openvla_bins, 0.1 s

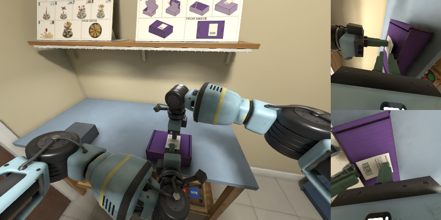R 43 121 516, 0 81 59, 20 -58 79, 0. L 25 153 440, 7 -31 95, -5 95 31, 14. Base. Camera 468, 0 -83 -56

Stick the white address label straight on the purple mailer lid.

128 128 128 128 128 128 0 124 129 121 123 136 135 33 128 128 128
